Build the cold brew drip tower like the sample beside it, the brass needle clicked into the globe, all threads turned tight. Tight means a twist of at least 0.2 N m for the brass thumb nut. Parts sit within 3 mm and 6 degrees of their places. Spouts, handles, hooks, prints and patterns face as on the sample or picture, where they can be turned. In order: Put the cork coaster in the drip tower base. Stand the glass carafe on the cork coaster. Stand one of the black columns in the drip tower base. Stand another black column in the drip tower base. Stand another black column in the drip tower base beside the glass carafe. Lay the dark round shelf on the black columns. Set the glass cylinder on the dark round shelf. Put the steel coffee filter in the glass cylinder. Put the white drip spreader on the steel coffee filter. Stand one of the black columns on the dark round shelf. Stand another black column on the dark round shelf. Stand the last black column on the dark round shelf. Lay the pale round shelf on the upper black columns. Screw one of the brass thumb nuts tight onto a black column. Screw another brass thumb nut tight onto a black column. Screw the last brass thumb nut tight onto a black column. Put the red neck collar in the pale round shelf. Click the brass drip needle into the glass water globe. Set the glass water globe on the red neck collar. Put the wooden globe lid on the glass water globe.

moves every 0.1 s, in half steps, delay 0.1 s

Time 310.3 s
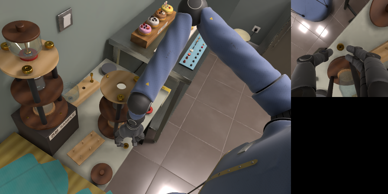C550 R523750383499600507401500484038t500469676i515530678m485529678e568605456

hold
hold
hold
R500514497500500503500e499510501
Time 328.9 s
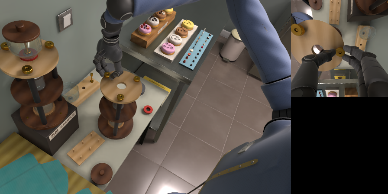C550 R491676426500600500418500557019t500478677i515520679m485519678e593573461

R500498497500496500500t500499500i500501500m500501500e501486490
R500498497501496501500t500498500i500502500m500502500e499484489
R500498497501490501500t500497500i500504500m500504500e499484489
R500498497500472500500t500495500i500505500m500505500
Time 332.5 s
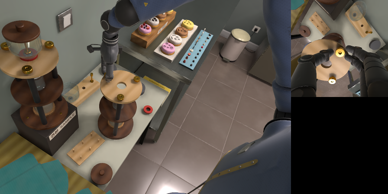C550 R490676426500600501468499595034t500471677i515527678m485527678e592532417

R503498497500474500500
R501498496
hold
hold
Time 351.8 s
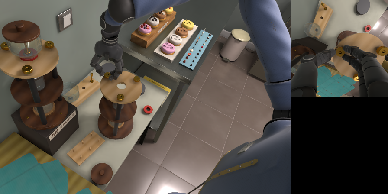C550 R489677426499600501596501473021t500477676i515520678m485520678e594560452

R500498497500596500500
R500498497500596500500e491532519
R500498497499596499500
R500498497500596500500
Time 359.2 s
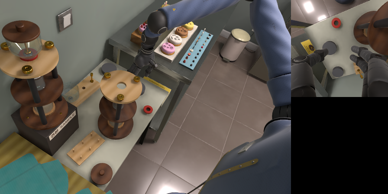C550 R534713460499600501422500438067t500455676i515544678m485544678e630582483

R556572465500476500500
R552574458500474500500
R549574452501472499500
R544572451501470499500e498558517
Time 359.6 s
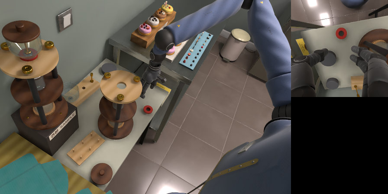C550 R546731452499600501435500424067t500455676i515544678m485544678e635594489

R532572459500476500500e500576521
R520570472499486501500
R509554484500492500500
R504536493
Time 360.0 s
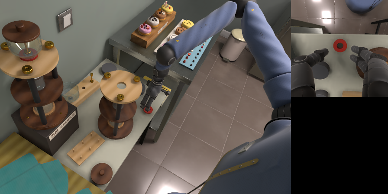C550 R552748445500600501448501414067t500455676i515544678m485544678e632609493

R501516496
hold
hold
hold
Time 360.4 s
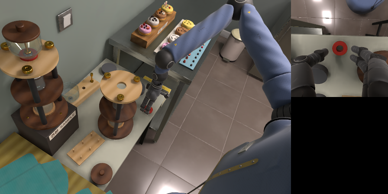C550 R552751445500600501448501414067t500455676i515544678m485544678e632611493

R500512497497500500500
R500528497e506542508
R501534499e509558511
R501530499e506548508
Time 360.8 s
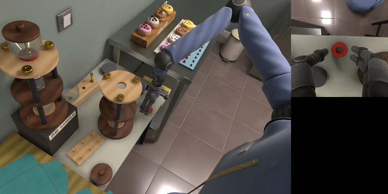C550 R552756444500600500448500414067t500455676i515544678m485544678e633618494

R500516497
hold
hold
Rt500504500i500496500m500496500
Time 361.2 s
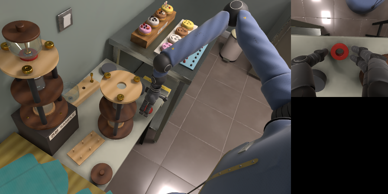C550 R552758444500600500448500414067t500455676i515544678m485544678e633620495

Rt500505500i500495500m500495500
Rt500505500i500495500m500495500
R500498497t500505500i500495500m500495500
R500498497t500505500i500495500m500495500
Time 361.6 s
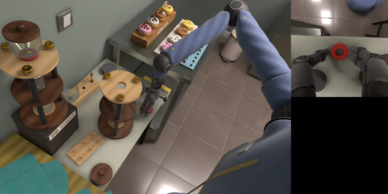C550 R552758444500600500448500414057t500460676i515539678m485539678e633620495

Rt500505500i500495500m500495500
Rt500505500i500495500m500495500
Rt500501500i500499500m500499500
Rt500504499i500497499m500497499
Rt500508498i500494499m500494499
Rt500510497i500493498m500492498
hold
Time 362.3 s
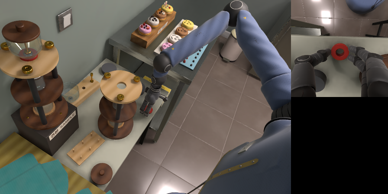C550 R552759444500600500448500414049t500464676i515535678m485535678e633620495

Rt500510498i500492498m500492498
Ri500492499
hold
hold
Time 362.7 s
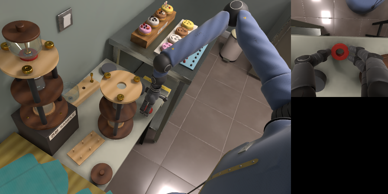C550 R552759444500600500448500414048t500464676i515535678m485535678e633620495

R500480497
R500460497500498500500
R498436493500492500500
R497416489500486500500e510452492
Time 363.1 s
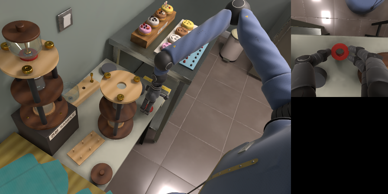C550 R552751444499600500451499413048t500464676i515535678m485535678e635616494

R495404482500480500500e509438490
R493398478501472499500e504436487
R492394476500470497500e506438487
R492396476499470499500e509438484
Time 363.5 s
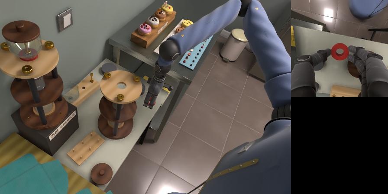C550 R551729440499600500468500405048t500464676i515535678m485535678e636601492

R490398478499472499500e508440483
R489394476499474499500e506442481
R488396478499474499500e507440480
R486396479500476500500e507440477
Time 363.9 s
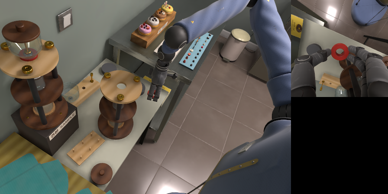C550 R549709436500600499487499401048t500464676i515535678m485535678e638590488

R484396482501480499500e504444477
R479398481499484499500e502446474
R475398483499490499500e502446474
R470398486e496444469
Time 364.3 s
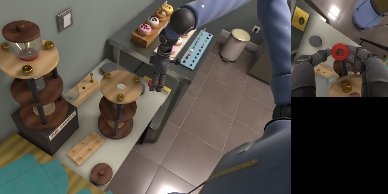C550 R544683432500600499502499400048t500464676i515535678m485535678e639573481

R460406485501496499500e487416448
R448414483501494499500e476396428
R437432478500482500500e463420434
R431452472500470500500e448458453
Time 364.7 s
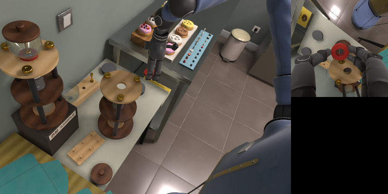C550 R533665429500600499509499400048t500464676i515535678m485535678e633554467

R433474472500466500500e440480465
R438486473500464500500e443488470
R446494473499464501500e448494472
R449498470499466501500
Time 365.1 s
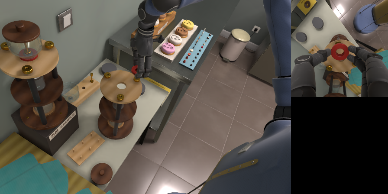C550 R519661423502600499536498407048t500464676i515535678m485535678e620549459

R450500471500464500500
R451506474500464500500
R458528478500472500500
R469546483500478500500e456532504
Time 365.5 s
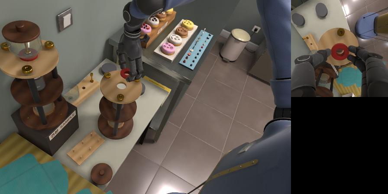C550 R509663418503600499557497418048t500464676i515535678m485535678e611549454

R485546489e470538516
R497536494500496503500
R503516497
hold
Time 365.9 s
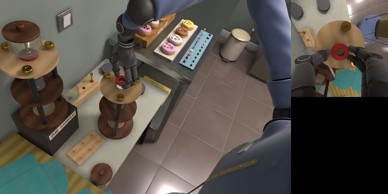C550 R506673417502600499563498422048t500464676i515535678m485535678e604555455

R500496494
R498498496
hold
hold
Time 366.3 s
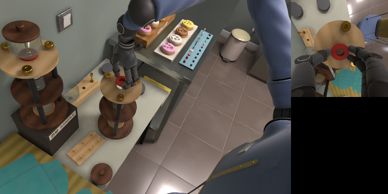C550 R506673417502600499563498422048t500464676i515535678m485535678e604555456

R500506497500500497500
R500514494
R500518494
R500516497
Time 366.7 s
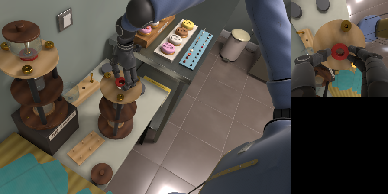C550 R506676417503600499563497422048t500464676i515535678m485535678e602557456

R500508497
hold
hold
Rt500508498i500494498m500495499
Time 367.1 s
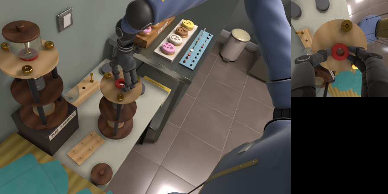C550 R506677417503600499563497422048t500464676i515535678m485535678e602558456

Rt500503500i500498500m500498500
R500498497t500499500i500501500m500501500
Rt500498500i500502500m500502500
Rt500497500i500503500m500503500
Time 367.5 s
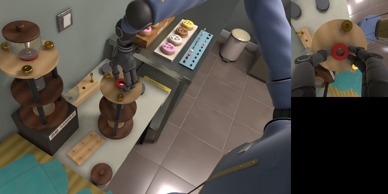C550 R506677417503600499563497422051t500463677i515536678m485536678e602558456

Rt500496500i500504500m500504500
Rt500495500i500505500m500504500
R501496496
Ri500502500m500502500
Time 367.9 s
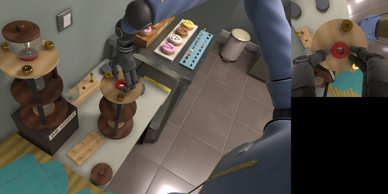C550 R506677417503600499563497422061t500458676i515541678m485540678e602558456

hold
hold
R500498497
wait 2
R500480497
R499462499
R492444509e508474483
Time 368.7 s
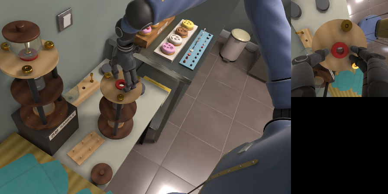C550 R506674417503600499563497422062t500457676i515542678m485541678e603556455

R482438526
R464456551
R450482573
R445502582501500499500e463514488
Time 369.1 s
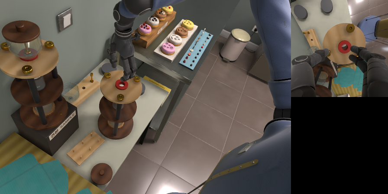C550 R502664424503600498563497422062t500457676i515542678m485541678e604552452

R445514582e458518487
R449524578e456528492
R451536575e455538499
R457552569e453548504
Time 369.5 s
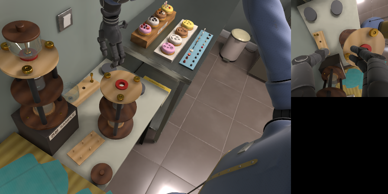C550 R488668445504600498563496422062t500457676i515542678m485541678e593558450

R461566561e455556508
R465576557501502501500e458562513
R466578553502506504500e463564517
R467580548500508506500e467572524
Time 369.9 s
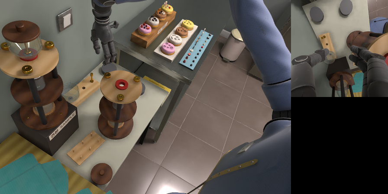C550 R479683459504600498562495422062t500457676i515542678m485541678e584570452

R467582548500510506500e473592535
R469582550499514507500e476598538
R467584548498518509500
R467582548498520511500
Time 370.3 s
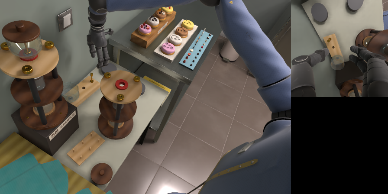C550 R472701471500600496555496416062t500457676i515542678m485541678e579588459

R470582543499522513500
R476578532499518510500
R485574519499512507500
R492560506500506506500
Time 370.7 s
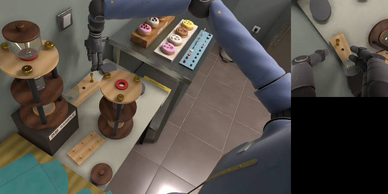C550 R465719480493600494543498410062t500457676i515542678m485541678e577603464

R497540500
R498516496501502501500
R501502496
R501498496
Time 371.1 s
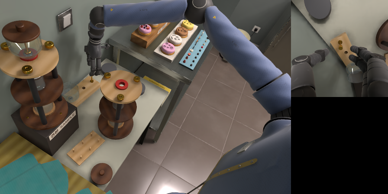C550 R465727481491599494541498409062t500457676i515542678m485541678e577607465

hold
Rt500504500i500496500m500496500
R500500497t500512500i500488500m500488500
R501502496t500512500i500488500
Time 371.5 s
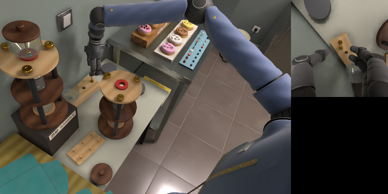C550 R465727481491599495540499409058t500459677i515540678m485539678e577607465

R501506496t500512500i500488500m500488500
R501508496t500511500i500488500m500489500
R501510496t500503499i500497499m500498499
R501510496t500502500i500497500m500498500
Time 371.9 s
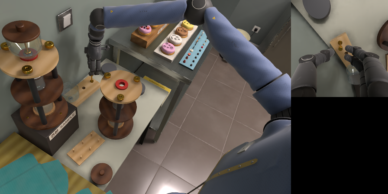C550 R465729481491599495540499409028t500475677i515524678m485525678e577608465

R501510499500500503500t500501500i500499500
R501510499t500505499i500496499m500496500
R501510499t500500501i500499500m500500501
R500510497t500502500i500498500m500498500
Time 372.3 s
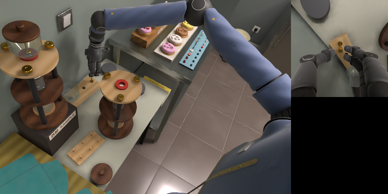C550 R465732481490599494541499409023t500477676i515522678m485523678e578611466

R500508497m500498500
R500508497t500503499
Rt500501500
R503502497
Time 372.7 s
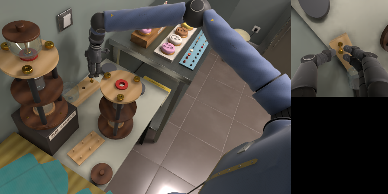C550 R465735481490599494540499409021t500478676i515521678m485522678e577612466

R503500497
Rt500499500
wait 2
Rt500504500i500496500m500495500
hold
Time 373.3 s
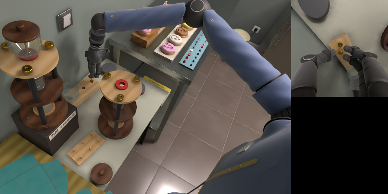C550 R465735481490599494540499409021t500477676i515521678m485521678e577612466

Rt500504500i500496500m500495500
Rt500504500i500496500m500495500
Rt500504500i500496500m500495500
Rt500504500i500496500m500495500
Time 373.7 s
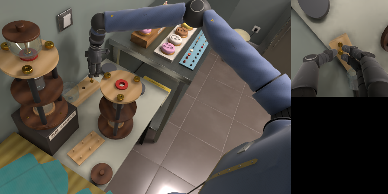C550 R465735481490599494540499409010t500483676i515516678m485515678e577612466

Rt500504500i500495500m500495500
Rt500499500i500495500m500500499
Ri500495500m500501500
R500498497t500503499i500499499m500497499
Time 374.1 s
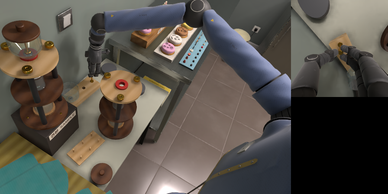C550 R465735481490599494540499409005t500484677i515511678m485513678e577612466

Rt500506498m500495499
Ri500499499
Rt500504499i500498499
Ri500497499
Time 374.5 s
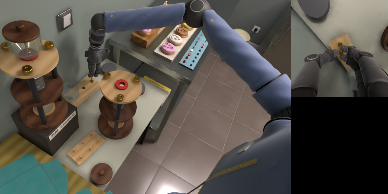C550 R465735481490599494540499409003t500486676i515511678m485512678e577613466

hold
hold
R500480497i500499500e490494491
R500464497e491482489
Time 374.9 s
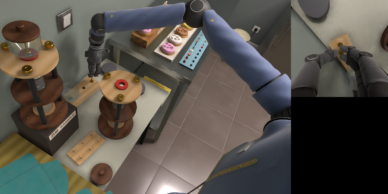C550 R465735481490599494540499409003t500486676i515511678m485512678e577613466

R501450496
R503442497
R500438497t500504498i500498499
R495438493t500505498m500495498
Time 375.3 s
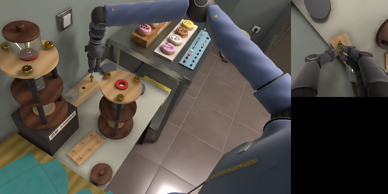C550 R465723481490599495540499409003t500486676i515511678m485512678e579604465

R488432478i500497499
R480424463t500505498
R473416452m500494498
R472418448
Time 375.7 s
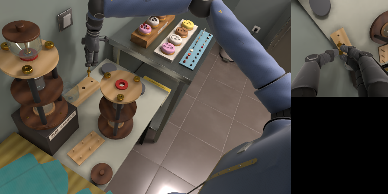C550 R461709476490599495540499409002t500486676i515511678m485512678e578598463

R470424443
R467436435e461472451
R457450429
R448464423
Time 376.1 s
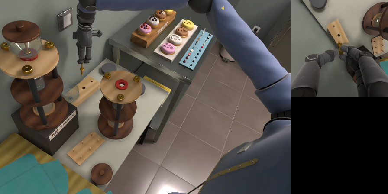C550 R454694463490599495540499409002t500486676i515511678m485511678e573589454

R445480421
R448496426
R466530451
R485564475
